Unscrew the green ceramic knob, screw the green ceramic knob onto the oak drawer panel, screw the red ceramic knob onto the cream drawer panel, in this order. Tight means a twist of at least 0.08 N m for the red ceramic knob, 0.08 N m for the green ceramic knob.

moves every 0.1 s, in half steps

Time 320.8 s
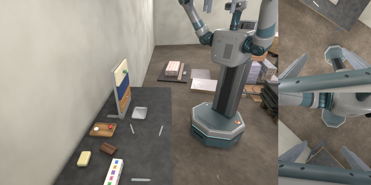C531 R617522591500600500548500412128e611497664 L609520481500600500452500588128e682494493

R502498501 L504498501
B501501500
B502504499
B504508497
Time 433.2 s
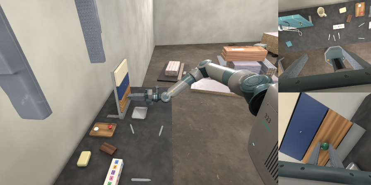C531 R469645482401500517504597526029e608604487 L476520294500600500517500599128e541494258

R501498503362502525500e498506499
R501498503362502525500
R501498503362500525500
R501498503369500523500
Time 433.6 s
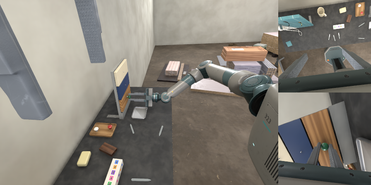C531 R469645482402499517490584447029e608605487 L476520294500600500517500599128e541495258

R502498501407500516500
hold
R502500501
hold
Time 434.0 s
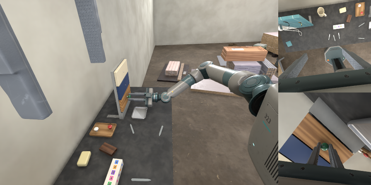C531 R469645482402499517485555418029e609606487 L476520294500600500517500599128e541495258

hold
hold
R502500501503500497515
R502500501514500496508
R502498501552500489500
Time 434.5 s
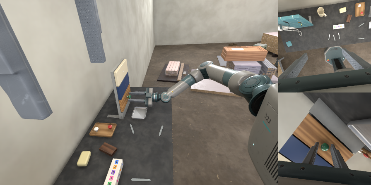C531 R469645482402500518485557419039e609606487 L476520294500600500517500599128e541495258

R503498497594500482500
R503496497622500478500e489490501
R501496496634500476500
R501496498636500475500
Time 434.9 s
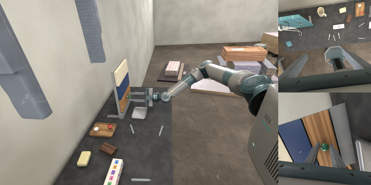C531 R469645482402500518494594467037e608605487 L476520294500600500517500599128e541494258

R501498498638500475500
R501498498638500475500
R501498498638500475500
R501496496638500475500e489490501
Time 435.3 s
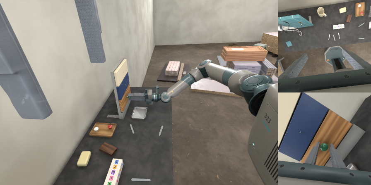C531 R469645482402500518508588546037e607604487 L476520294500600500517500599128e541494258

R503496497636500475500
R501496496636500475500
R503496499638500475500
R501496498638500475500
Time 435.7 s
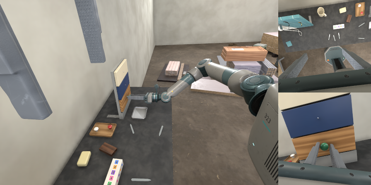C531 R469645482402500518517536592037e606602487 L476520294500600500517500599128e541494258

R501496498638500475500e487490500
R501498498638500475500
R501496498638500475500
R503496499638500475500
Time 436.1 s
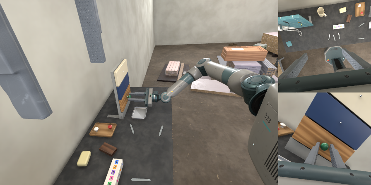C531 R469645482402500518515446583037e605600487 L476520294500600500517500599128e541494258

R503496497636500475500
R503496499637500473500
R501498496639500473500e487488500
R501496498638500475500
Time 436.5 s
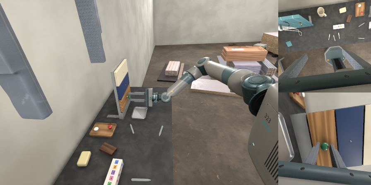C531 R469645482402500518503402517037e605599487 L476520294500600500517500599128e541494258

R501496498629500476500
R503496499592500483500
R503496499549500491500
hold
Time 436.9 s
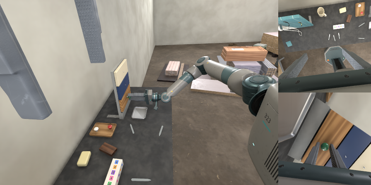C531 R469645482402500518493409459037e604598487 L476520294500600500517500599128e541494258

R501498498504500499494
hold
R501498496500500500494
hold
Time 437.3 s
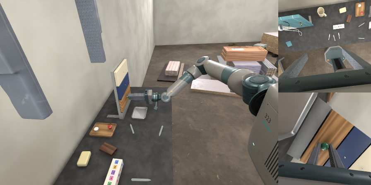C531 R469645482402500518493410457029e604598487 L476520294500600500517500599128e541494258

R503498499494500500494
R503498499456500507500
R503498499411500515494
R503498499379500522500e498504499
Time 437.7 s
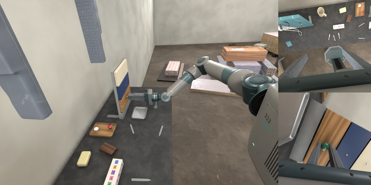C531 R469645482402500518496403478029e604598487 L476520294500600500517500599128e541494258

R501498498366500524500
R501498498362500525500
R501498496362500525500
R501496498362500525500
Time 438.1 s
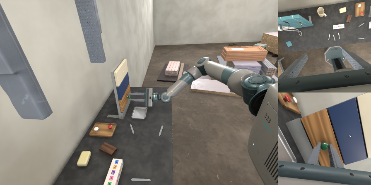C531 R469645482402500518510417555029e605600487 L476520294500600500517500599128e541494258

R503496499362500525500
R503496499362500525500
R503496499362500525500e504508499
R503496499361500527500
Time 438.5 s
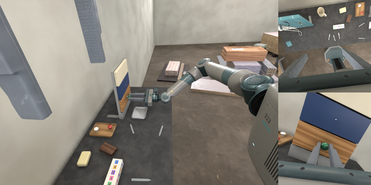C531 R469646482402500518518485597029e606602487 L476520294500600500517500599128e541494258

R503494499361500527500
R502494501361500527500e503508499
R502494501361500527500
R502496501361500527500
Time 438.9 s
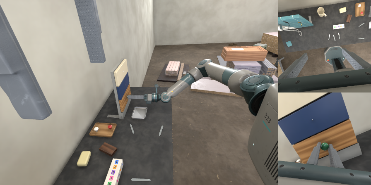C531 R468645482402501518514563576029e607603487 L476520294500600500517500599128e541494258

R502496501363500527500
R501496503364500525500e498506499
R503496503362502525500
R503496503362502525500
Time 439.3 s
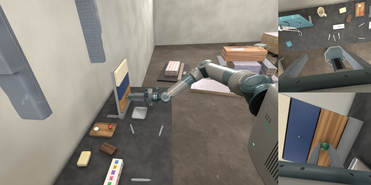C531 R468645482401500517501600506029e607604487 L476520294500600500517500599128e541494258

R503498503362502525500
R503498503362502525500
R503498503369500523500
R503500503407500516500
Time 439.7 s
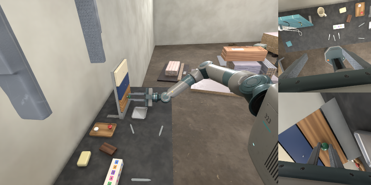C531 R468645482402499517487572432029e609606487 L476520294500600500517500599128e541494258

R503500503449500507500
hold
hold
hold
